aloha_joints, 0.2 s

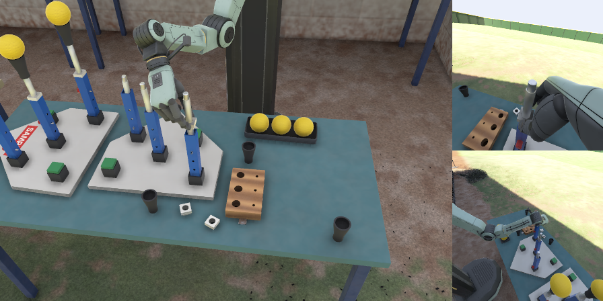R joints 41 38 80 37 -90 -7, 685 -311 284, 14 44 -89, 96 -26 2, 13, tips 20 36 148, 21 82 150, 8 54 76, -13 52 67. Torso joints 626. Base. Camera 1535 -266 991, -71 5 -71, 10 99 -3
[0.721, 0.671, 1.404, 0.644, -1.564, -0.128, 0.11, 0.020, 0.036, 0.148, 0.021, 0.082, 0.150, 0.008, 0.054, 0.076, -0.013, 0.052, 0.067, 0.626, 0.000, 0.000, 0.000]

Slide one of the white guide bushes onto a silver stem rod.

[0.720, 0.656, 1.389, 0.643, -1.538, -0.146, 0.00, 0.026, 0.080, 0.126, 0.030, 0.034, 0.126, 0.008, 0.054, 0.076, -0.013, 0.052, 0.067, 0.626, 0.000, 0.000, 0.000]
